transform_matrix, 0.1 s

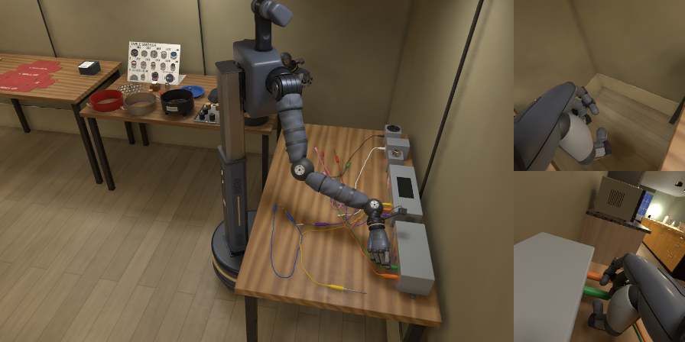R 226 -854 889, 11 -52 -84, -59 -72 37, 14, tips 15 27 107, 17 67 108, 6 44 66, -10 42 59, -22 41 53. L 442 349 1024, 14 -31 -94, -91 -42 0, 12, tips 17 -27 107, 17 -66 108, 6 -44 74, -10 -40 66, -21 -39 60. Base. Camera -519 -1589 2032, 25 76 -60, 95 -32 -1
right matrix: 0.803 -0.586 0.114 0.226 -0.453 -0.722 -0.523 -0.854 0.389 0.368 -0.845 0.889; gripper: 0.014; thumb: 0.015 0.027 0.107; index: 0.017 0.067 0.108; middle: 0.006 0.044 0.066; ring: -0.010 0.042 0.059; little: -0.022 0.041 0.053
left matrix: 0.400 -0.905 0.141 0.442 -0.850 -0.424 -0.311 0.349 0.342 0.005 -0.940 1.024; gripper: 0.012; thumb: 0.017 -0.027 0.107; index: 0.017 -0.066 0.108; middle: 0.006 -0.044 0.074; ring: -0.010 -0.040 0.066; little: -0.021 -0.039 0.060
base: 0.000 0.000 0.000

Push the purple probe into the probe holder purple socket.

right matrix: 0.815 -0.552 0.175 0.219 -0.427 -0.777 -0.463 -0.837 0.392 0.302 -0.869 0.908; gripper: 0.013; thumb: 0.017 0.028 0.106; index: 0.018 0.067 0.108; middle: 0.007 0.044 0.072; ring: -0.010 0.040 0.063; little: -0.022 0.040 0.056
left matrix: 0.400 -0.905 0.141 0.442 -0.850 -0.424 -0.311 0.349 0.342 0.004 -0.940 1.024; middle: 0.007 -0.044 0.074
